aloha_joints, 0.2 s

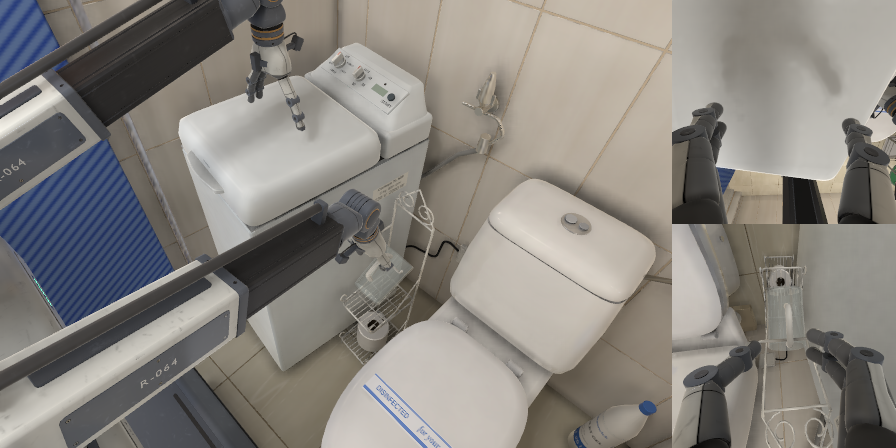R joints -6 73 197 1 -55 -80, 716 -102 608, 32 4 -95, 7 100 7, 50, tips 0 -34 146, 12 33 147, -12 33 147. L joints 0 102 227 0 -102 90, 684 170 906, 0 0 -100, 0 -100 0, 126, tips 0 75 145, 12 -74 147, -12 -74 147. Torso joints 507. Camera 230 -453 1418, 47 46 -76, 71 -71 1
[0.000, 1.781, 0.227, 0.000, -1.781, 1.570, 1.00, 0.000, 0.075, 0.145, 0.012, -0.074, 0.147, -0.012, -0.074, 0.147, -0.098, 1.281, 0.197, 0.014, -0.955, -1.402, 0.39, 0.000, -0.034, 0.146, 0.012, 0.033, 0.147, -0.012, 0.033, 0.147, 0.507]

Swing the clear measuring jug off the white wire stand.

[0.000, 1.780, 0.227, 0.000, -1.781, 1.570, 1.00, 0.000, 0.075, 0.145, 0.012, -0.074, 0.147, -0.012, -0.074, 0.147, -0.110, 1.233, 0.190, -0.016, -0.827, -1.374, 0.28, 0.000, -0.026, 0.145, 0.012, 0.025, 0.146, -0.012, 0.025, 0.146, 0.507]
